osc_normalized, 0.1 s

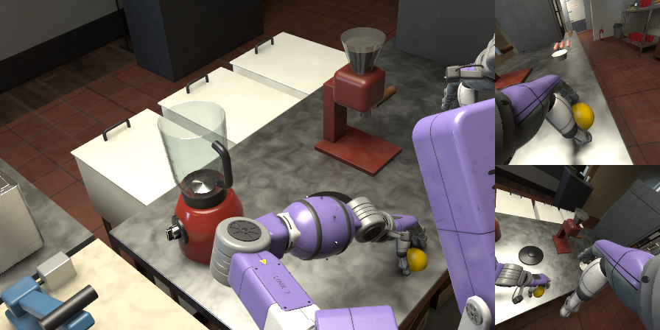R 482 -50 409, 0 0 -100, 100 0 0, 96, tips 15 -12 123, 21 106 124, 4 106 125, -13 107 122. L 533 -24 18, -15 -31 -94, -83 56 -5, 74, tips 15 -2 125, 21 -91 125, 4 -91 125, -12 -92 121. Camera -298 280 977, 78 4 -62, -2 -100 -9

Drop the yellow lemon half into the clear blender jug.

[0.000, 0.000, 0.000, 0.000, 0.000, 0.000, -1.00, 0.000, 0.000, 0.000, 0.000, 0.000, 0.000, 0.000, 0.000, 0.000, 0.000, 0.000, 0.000, 0.000, 0.000, 0.000, 0.000, 0.000, 0.000, -0.47, 0.000, -0.012, 0.000, 0.000, 0.020, 0.000, 0.000, 0.020, 0.000, 0.002, 0.019, -0.001]
